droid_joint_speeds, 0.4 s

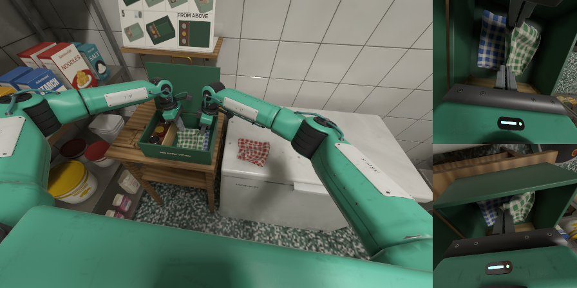R joints 73 -2 -82 60 -97 78 148, 632 154 96, -9 25 -96, -100 -5 9, 2. L joints 80 46 -94 86 -81 73 -52, 634 255 98, -8 -26 -96, -100 -2 9, 2. Torso joints 720. Base. Head 9 52. Camera 132 13 654, 61 9 -79, 15 -99 0

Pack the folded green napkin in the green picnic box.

[-0.04, 0.00, -0.06, -0.03, -0.14, -0.18, -0.04, 0.98, -0.07, -0.02, -0.01, -0.03, -0.15, -0.20, -0.03, 1.00, 0.000, 0.000, 0.000, 0.000, 0.00, 0.00]
